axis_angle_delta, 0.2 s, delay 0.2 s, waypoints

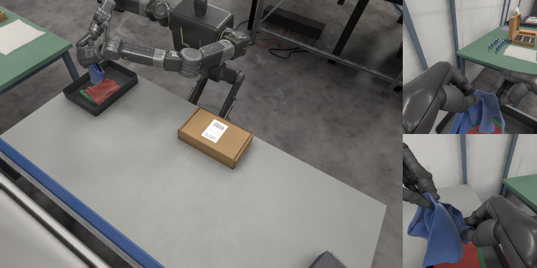R 490 -339 1037, 44 46 -77, 82 -55 14, 0, tips 15 38 125, 22 50 126, 2 48 126, -13 47 122, -28 49 109. L 524 -278 1106, -30 -57 -76, -75 64 -18, 0, tips 16 -36 126, 21 -52 126, 4 -51 125, -13 -47 121, -27 -49 109. Base. Camera 1081 671 1883, -51 -31 -80, -55 83 3

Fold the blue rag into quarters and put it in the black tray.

right position: -0.8 -0.5 5.1; rotation: -0.61 0.18 0.77 12.9; thumb: 0.4 3.4 -1.7; index: -0.3 -1.9 -0.9; middle: 0.2 -1.0 -0.6; ring: 0.0 0.0 0.0; little: 0.0 0.0 0.0
left position: -1.9 0.8 2.1; rotation: -0.51 0.44 0.74 7.1; gripper: 0.0; thumb: 0.3 -3.7 -1.8; index: -0.2 2.2 -1.0; middle: 0.1 0.9 -0.5; ring: 0.0 -0.1 0.1; little: 0.0 0.0 0.0
base: 0.0 0.0 0.0
